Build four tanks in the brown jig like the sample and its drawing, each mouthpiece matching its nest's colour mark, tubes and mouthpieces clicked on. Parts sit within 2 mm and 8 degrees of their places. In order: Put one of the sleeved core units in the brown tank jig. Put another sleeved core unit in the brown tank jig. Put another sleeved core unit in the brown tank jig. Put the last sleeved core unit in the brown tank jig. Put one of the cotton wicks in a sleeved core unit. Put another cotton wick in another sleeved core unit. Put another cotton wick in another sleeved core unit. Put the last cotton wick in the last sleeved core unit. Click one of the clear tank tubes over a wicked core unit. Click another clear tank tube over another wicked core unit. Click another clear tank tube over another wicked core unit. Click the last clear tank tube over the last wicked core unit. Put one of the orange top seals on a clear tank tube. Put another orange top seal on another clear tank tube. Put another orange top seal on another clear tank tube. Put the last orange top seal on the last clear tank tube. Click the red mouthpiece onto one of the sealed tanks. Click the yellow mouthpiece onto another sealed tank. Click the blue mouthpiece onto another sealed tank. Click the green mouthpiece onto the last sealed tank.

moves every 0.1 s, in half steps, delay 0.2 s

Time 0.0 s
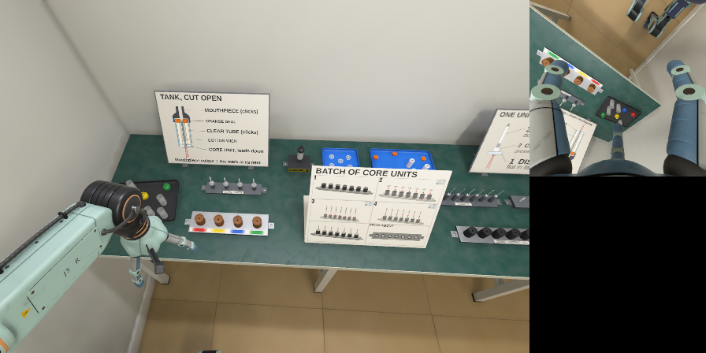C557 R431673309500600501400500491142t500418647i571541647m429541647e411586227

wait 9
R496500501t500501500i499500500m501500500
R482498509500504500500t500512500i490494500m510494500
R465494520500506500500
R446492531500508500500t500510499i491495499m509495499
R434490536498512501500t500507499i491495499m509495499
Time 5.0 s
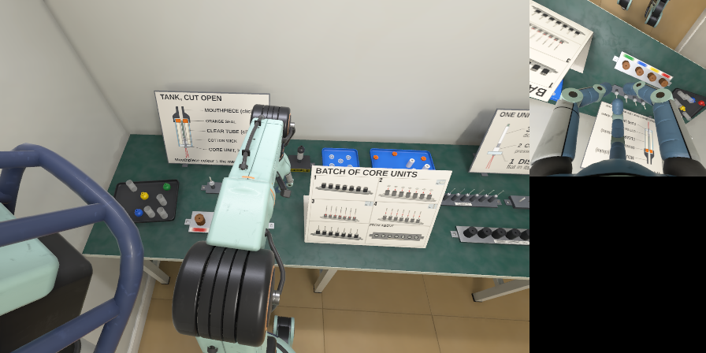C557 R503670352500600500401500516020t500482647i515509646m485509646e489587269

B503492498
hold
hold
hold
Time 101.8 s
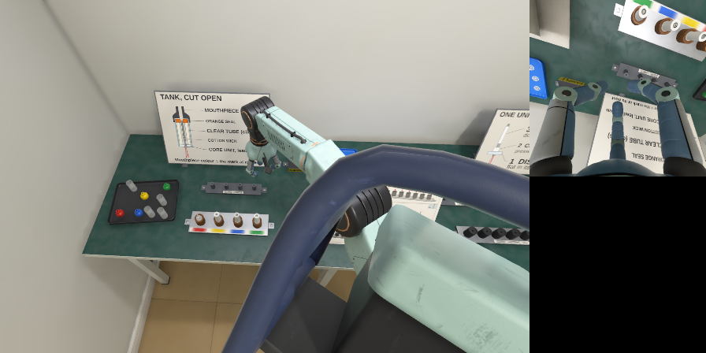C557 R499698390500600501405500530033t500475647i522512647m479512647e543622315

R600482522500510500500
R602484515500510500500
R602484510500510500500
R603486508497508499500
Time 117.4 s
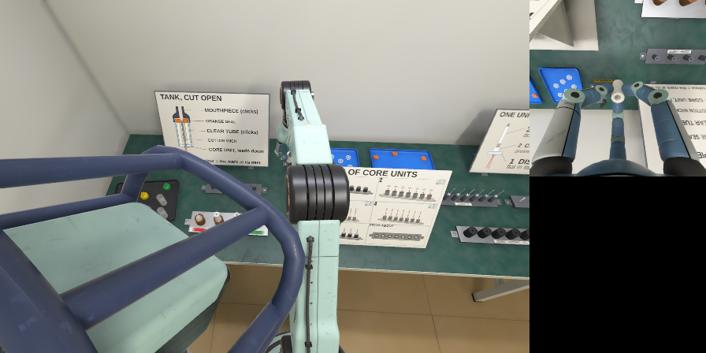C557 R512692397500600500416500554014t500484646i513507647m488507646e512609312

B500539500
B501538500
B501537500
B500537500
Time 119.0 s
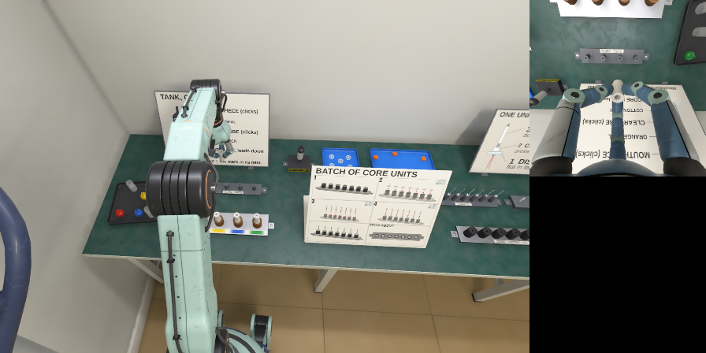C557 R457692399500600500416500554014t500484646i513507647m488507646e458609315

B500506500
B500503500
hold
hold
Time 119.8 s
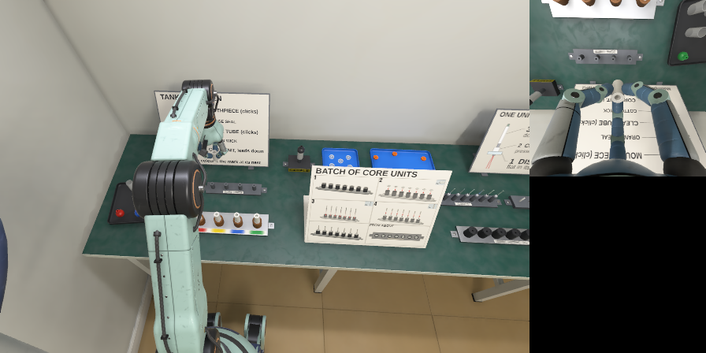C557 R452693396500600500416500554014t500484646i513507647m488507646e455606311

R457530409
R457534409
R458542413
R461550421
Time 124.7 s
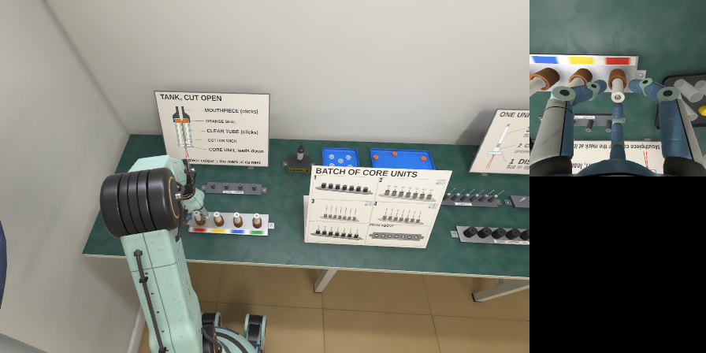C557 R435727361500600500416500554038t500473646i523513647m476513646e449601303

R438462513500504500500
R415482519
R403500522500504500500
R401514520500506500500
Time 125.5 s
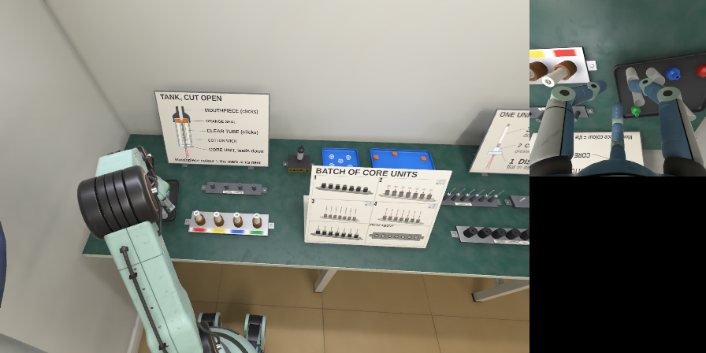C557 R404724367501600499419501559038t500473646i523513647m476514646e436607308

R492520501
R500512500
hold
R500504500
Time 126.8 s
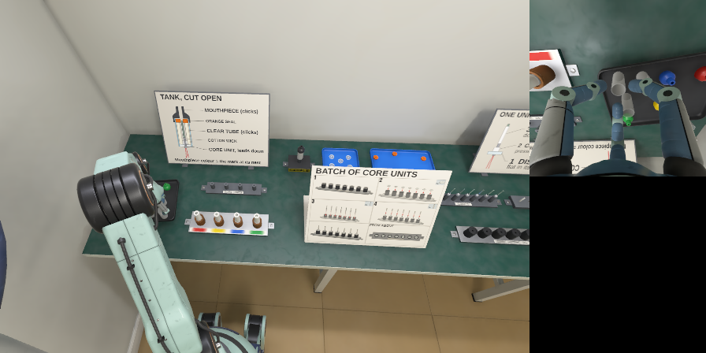C557 R400732368500600500420500560038t500473646i523513647m476514646e432611312

R500520500
R500514500
R500508500
R500506500
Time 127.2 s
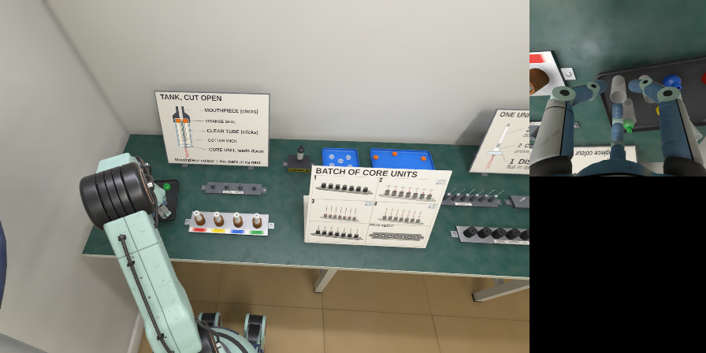C557 R400736368500600500420500560038t500473646i523513647m476514646e431613314

hold
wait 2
Rt500504500i495498500m504498500
hold
Rt500504500i495497500m504498500
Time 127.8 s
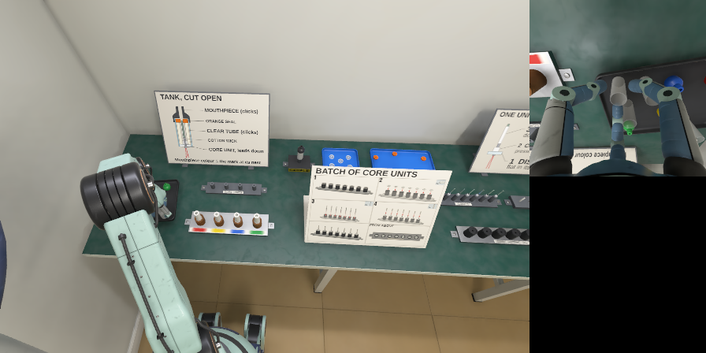C557 R400737368500600500420500560038t500473646i523513647m477513646e431613314

Rt500504500i495497500m504498500
Rt500504500i496497500m504498500
Rt500504501i495497500m504497500
Rt500504501i495497500m504497500
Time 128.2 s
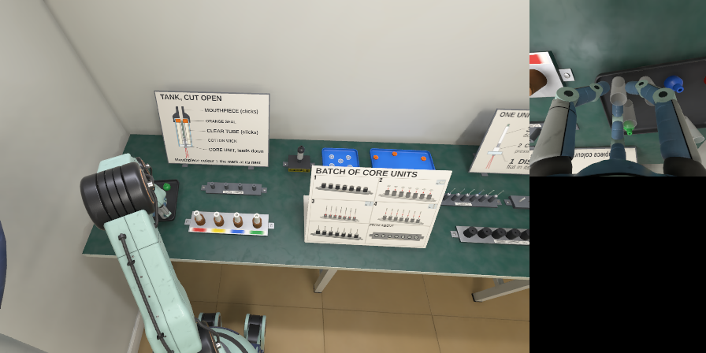C557 R400737368500600500420500560025t500479646i517510647m481511647e431613314

Rt500501500i498499499m501499499
Rt500503497i494497496m506497497
Rt500507496i490494494m510495495
Rt500509496i489494494m511494494
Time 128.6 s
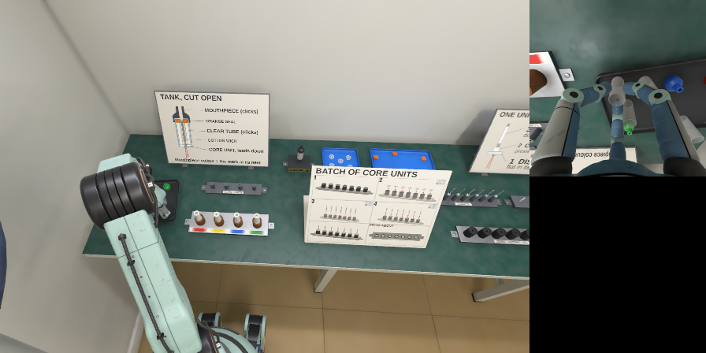C557 R400737368500600500420500560021t500481647i515509647m483510647e431613314

Rt500508497i490494495
R500492500m510494495
R500478500
R508460499
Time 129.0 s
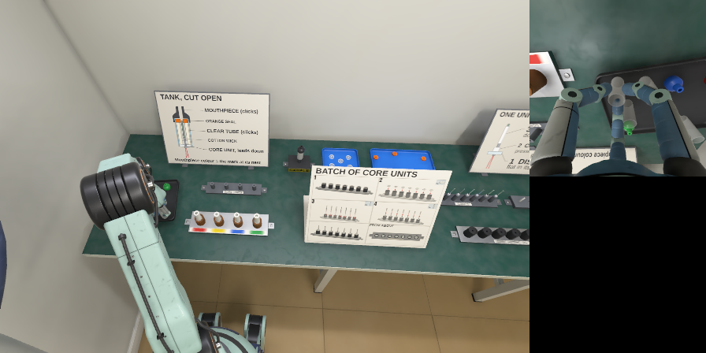C557 R400737368500600500420500560019t500482646i514508646m485509646e431613314

R524444495
R544438492
R560438488
R573442485
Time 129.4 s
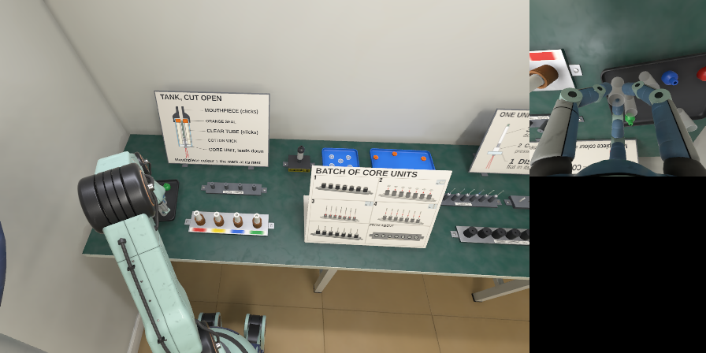C557 R404727367500600500420500560019t500482646i514508646m485509646e436606308

R582446484
R582456484
R584462485
R576474486i490495495m509493495
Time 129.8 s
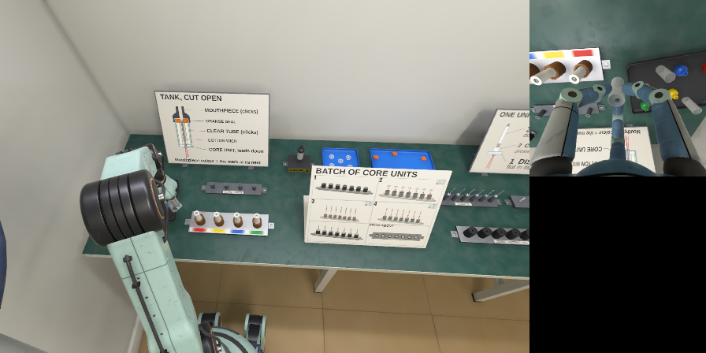C557 R420715364500600500420499560019t500482646i514508646m485509646e446598298

R560492488
R536506493
R514512497
R502512499
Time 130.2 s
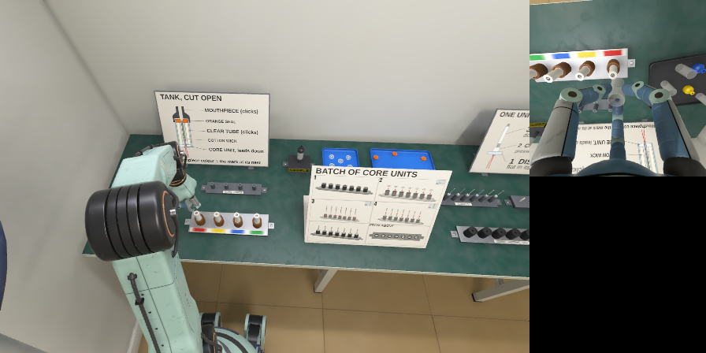C557 R435711361500600500420500560019t500482646i514508646m484509646e451595294

R500508500
R500504500
hold
hold
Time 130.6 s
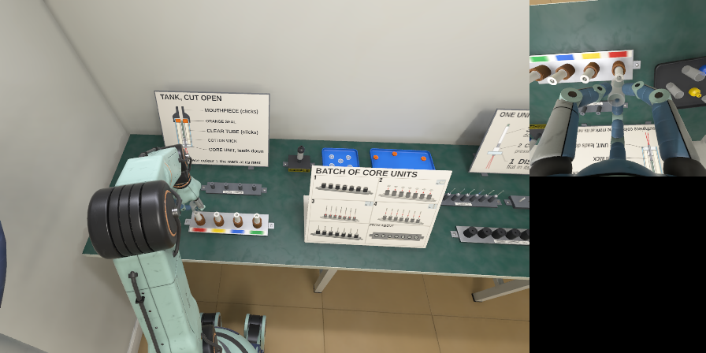C557 R436713361500600500420500560019t500482646i514508646m484509646e451596295

hold
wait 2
R494506500501500497500
R491510499500500494500
R494512500
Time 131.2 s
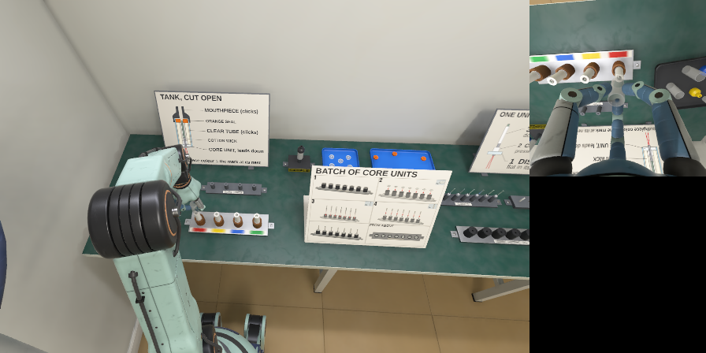C557 R436713361501600500420501560019t500482646i514508646m484509646e450596295

R498512501
R500514500
R502516499
R500514500
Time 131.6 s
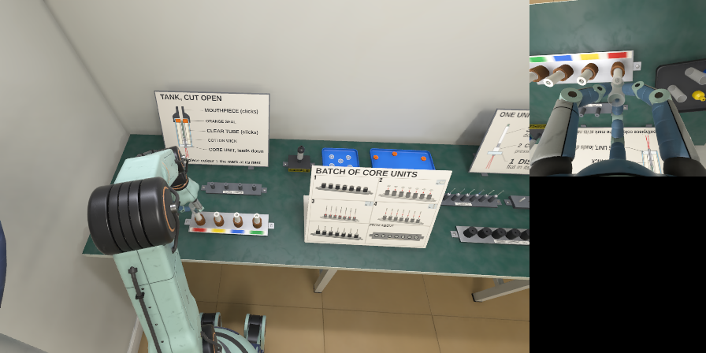C557 R435716361503600500420503560019t500482646i514508646m484509646e449597297

R500510500
hold
hold
R500500500t500509496m508493496
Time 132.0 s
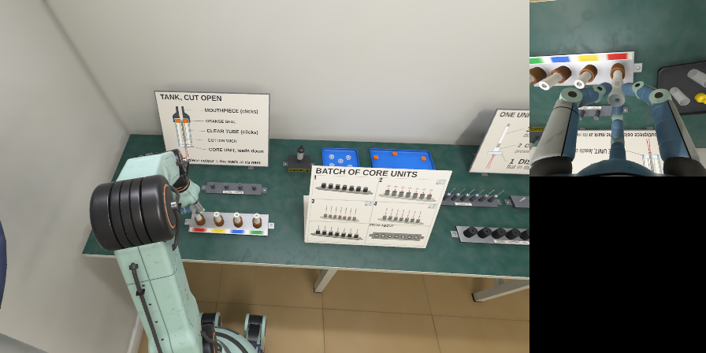C557 R435718361503600500420503560019t500482646i514508646m484509646e449598298

hold
R500502500
R500506500
R500514500
R500520500
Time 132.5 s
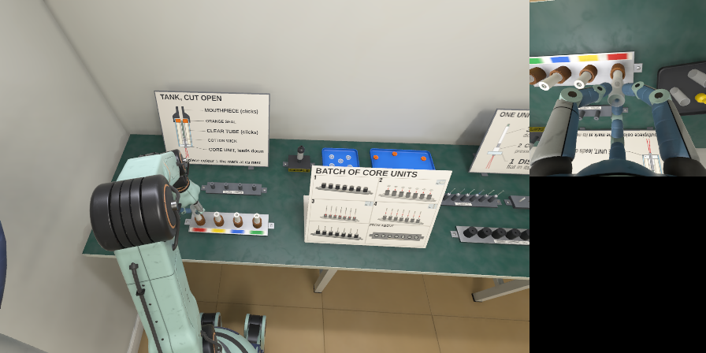C557 R435719361503600500420503560019t500482646i513508646m484509646e449598299

R500524500
R500526500i491495496m510494495
R500526500
R500522500
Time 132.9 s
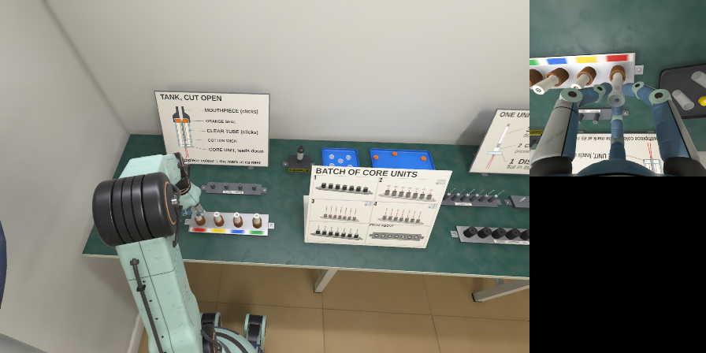C557 R435723361503600500420503560019t500482646i513508646m484509646e448600302

R500514500
R500508500
R502508499
hold
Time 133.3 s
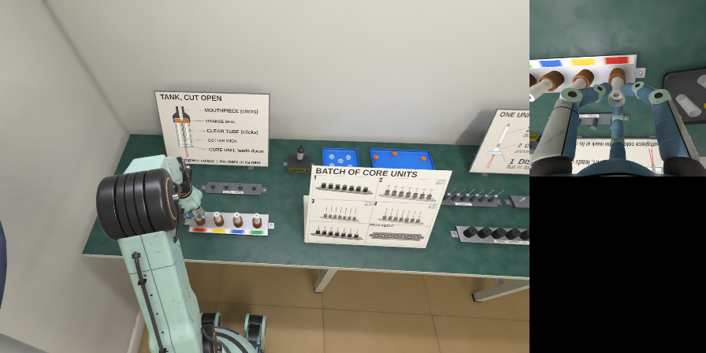C557 R435727361503600500420503560019t500482646i514508646m484509646e448601304

hold
hold
Rt500511494i488492493m513492493
Rt500519489i478487485m523486485
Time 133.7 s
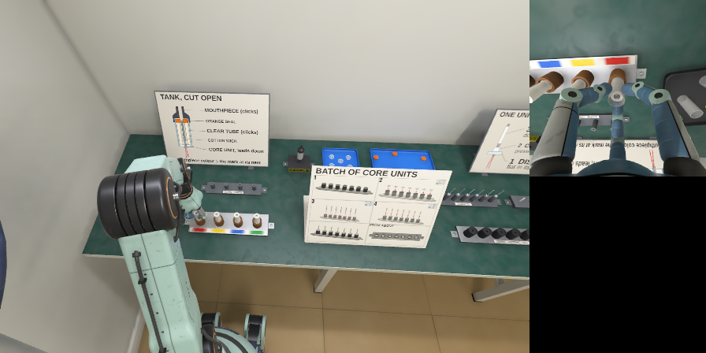C557 R435728361503600500420503560019t500482646i514508646m484509646e448601304

R500506500t500525485i470482477m530482477
R500510500t500525485i470482476m531481476
R500512500i471483477m530481477
R500516500
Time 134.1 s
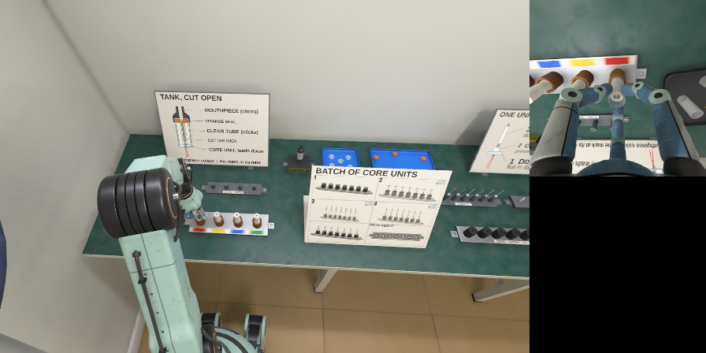C557 R435728361503600500420502560017t500483645i513507646m485509645e448602304

hold
R500514500
Rt500524486i470483476m531482477
hold
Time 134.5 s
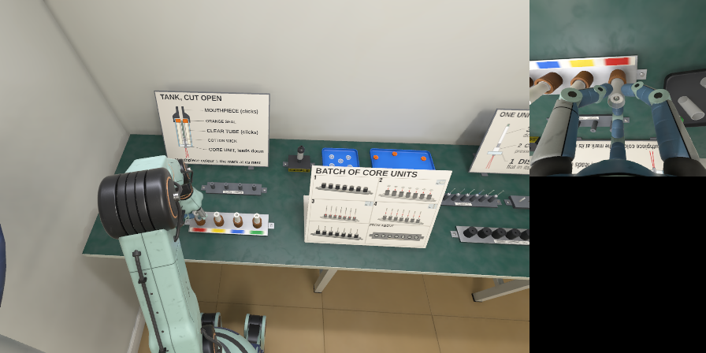C557 R435729361503600500420502560016t500483645i512507645m485509645e448602305

R500508500
R500500500
R500496500
R500490500
R500488500
R500492500
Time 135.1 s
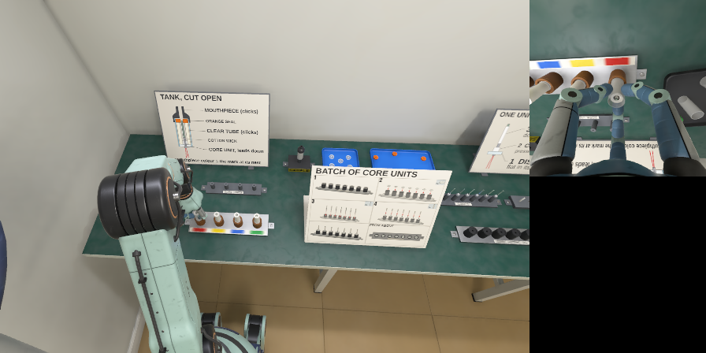C557 R435728361503600500420503560017t500483645i512507645m485509645e448601304

R498496501
hold
R500498500
hold
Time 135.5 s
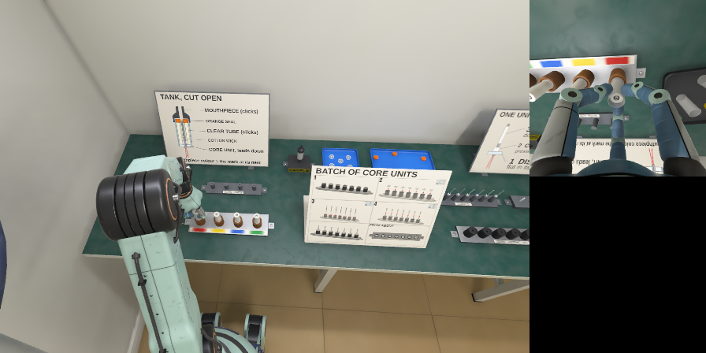C557 R435727361503600500420503560017t500483645i512507645m485509645e448601303

hold
hold
R500506500
R500510500
R500510500
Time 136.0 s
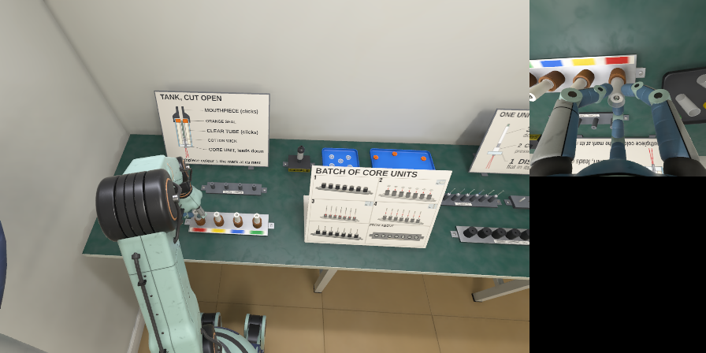C557 R435727361503600500420503560017t500483645i512507645m485509645e448601303

R500508500
R500506500
hold
hold
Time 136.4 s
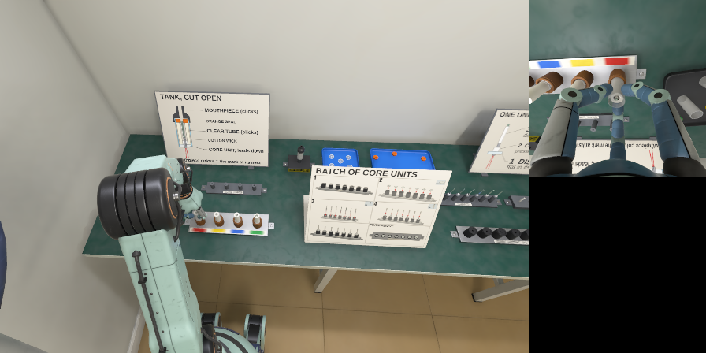C557 R435729361503600500420503560017t500483645i512507645m485509645e448602304

Rt500513494i483491490m517490490
Rt500499500i499500500m501500500
Rt500498500i502501500m498501500
Rt500497500i503502500m497502500
Rt500493500i508505500m494503500
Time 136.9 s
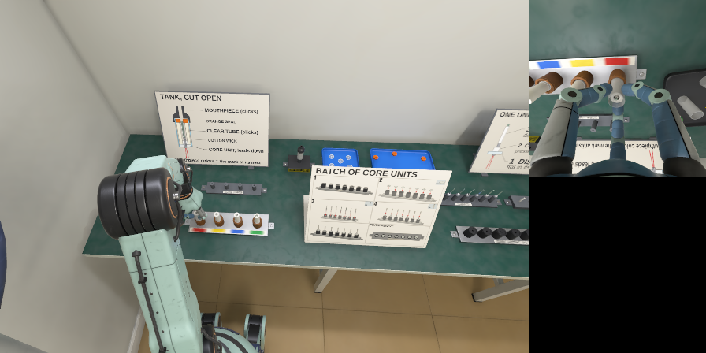C557 R435729361503600500420503560020t500481646i514508646m484510646e448602304

Rt500492500i509506500m493503500
Rt500495501i506504501m496502501
Rm498501501
R500488500
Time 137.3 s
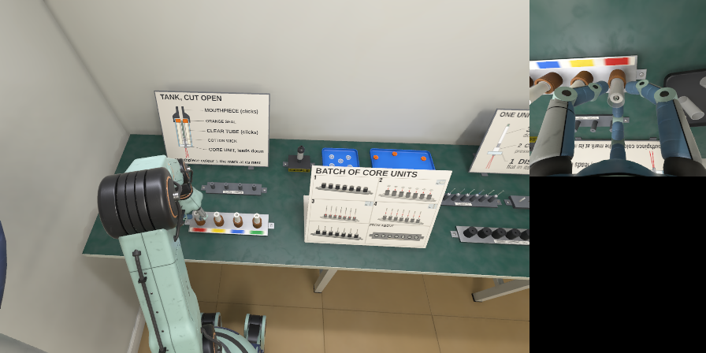C557 R435729361503600500420503560035t500474646i522513646m478513646e448602305

R500466500
R484452502
R454450509500498500500
R427464515500496500500
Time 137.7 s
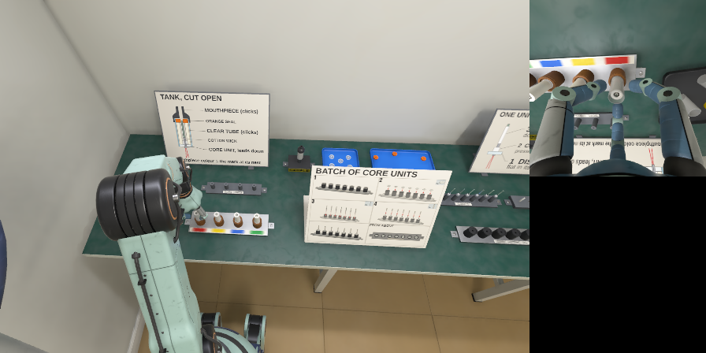C557 R435724361503600500420502560038t500473647i523514647m477514647e448599301

R408484518501496502500
R398500519499496503500
R396510518499496503500
R398516517501496504500
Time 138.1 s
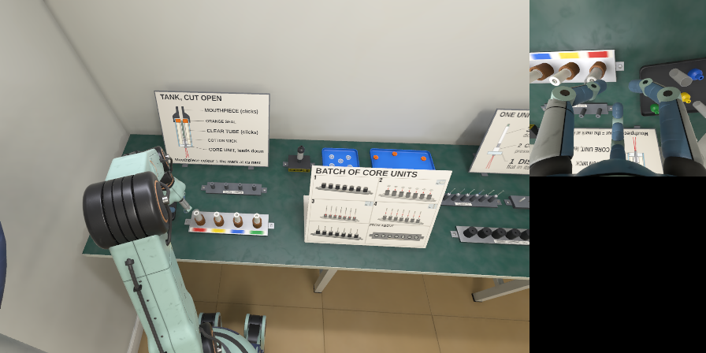C557 R418718364503600500419502558038t500473647i523514647m477514647e441601303

R398522517501496504500
R412530516501496504500
R434538512
R460536507501498502500
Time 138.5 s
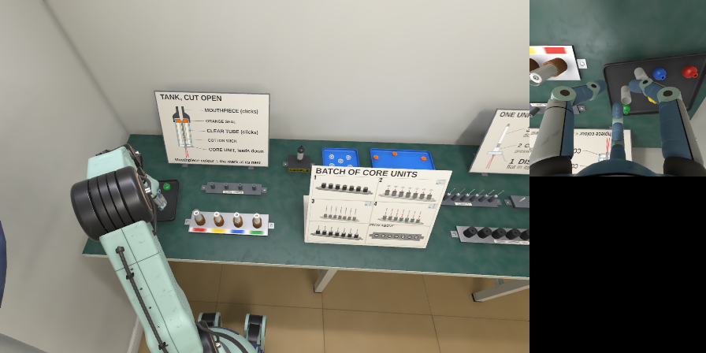C557 R395722367501600500417501556038t500473647i523514647m477514647e431609309

R484526504
R496516501
R500510500
hold
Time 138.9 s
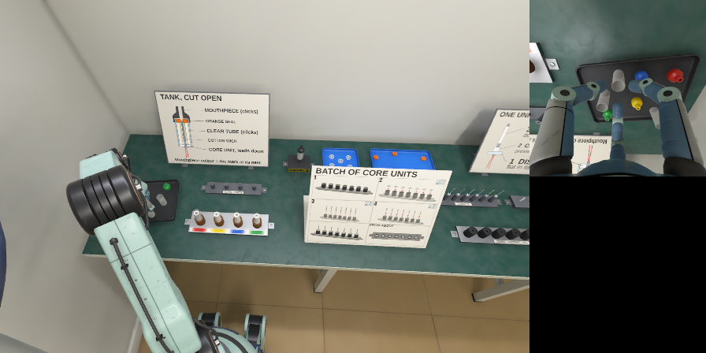C557 R388728369501600500416501555038t500473647i523514647m477514647e427613312

hold
hold
hold
R500504500
R500508500
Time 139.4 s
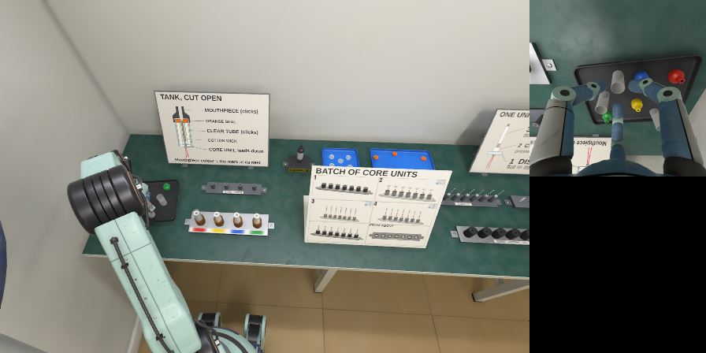C557 R388729369500600500416500555038t500473647i523514647m477514647e427613312

R501512502
R501516502
R500520500
R500524500
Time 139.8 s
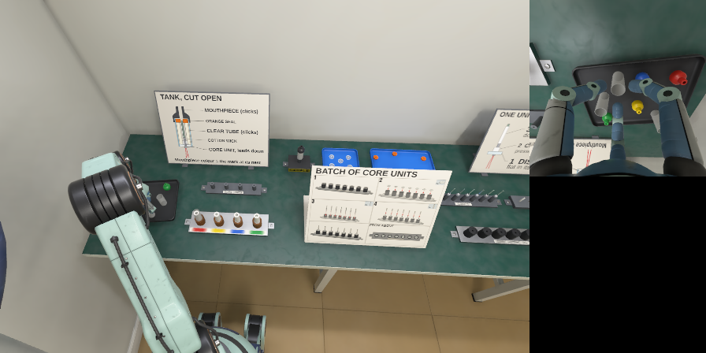C557 R388732369500600500416500555038t500473647i523514647m477514647e426615313

R500520500
R500514500
R500508500
R500504500
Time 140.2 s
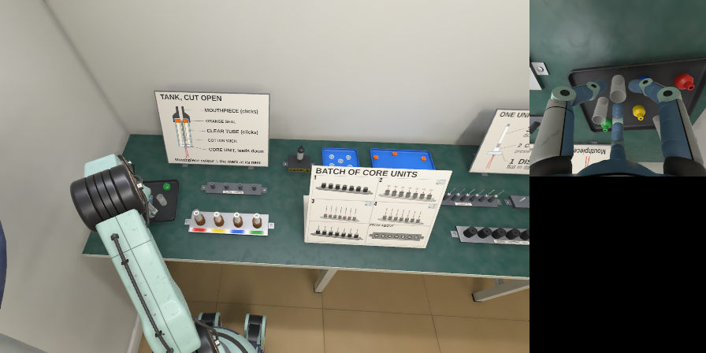C557 R388736369500600500416500555038t500473647i523514647m477514647e425617315

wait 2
Rt500505500i496497500m504497500
hold
Rt500505500i495497500m505497500
Rt500505500i495497500m505497500
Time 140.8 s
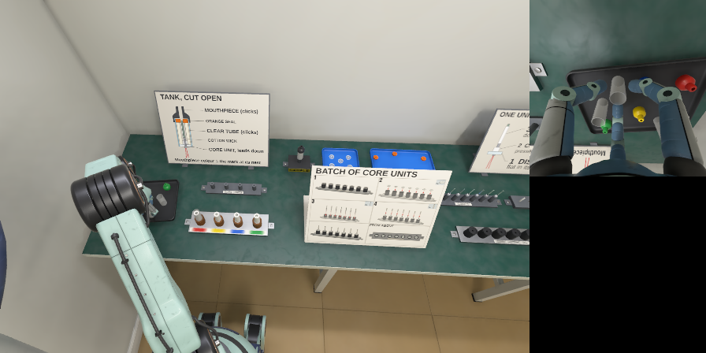C557 R388737369500600500416500555033t500476647i521512647m478512647e425617315

Rt500505500i495497500m505498500
Rt500505500i495497500m505497500
Rt500501500i499500500m503499500
Rt500503498i495497497m505497497
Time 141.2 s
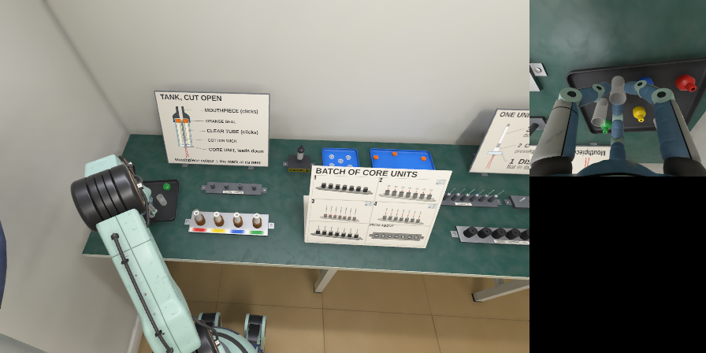C557 R388737369500600500416500555022t500481647i516509647m483510647e425617315

Rt500506497i491495495m509495495
Rt500508496i490494494m510494494
R500498500i490495495m509495495
R502484499i491495496
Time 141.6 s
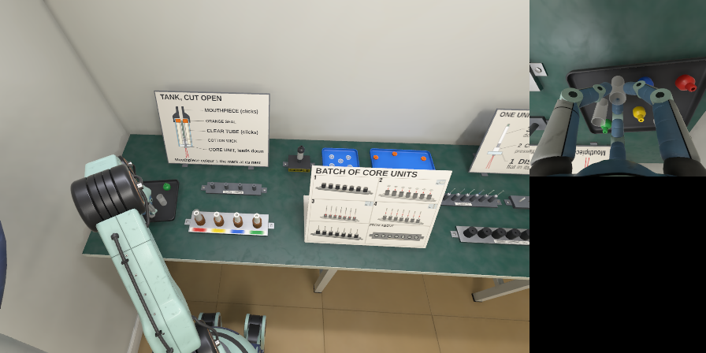C557 R388737369500600500416500555019t500482646i515509646m485509647e425617315

R506466498t500507497
R522448496
R543438494
R567438490
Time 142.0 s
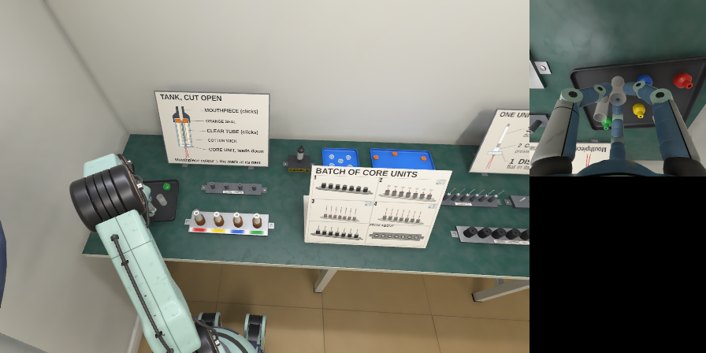C557 R389732369500600500416500555019t500482646i515509646m485509646e428613312

R583444488498500501500i490494495m509494495
R591452487t500508497i489494495
R595460485m510493495
R598464487
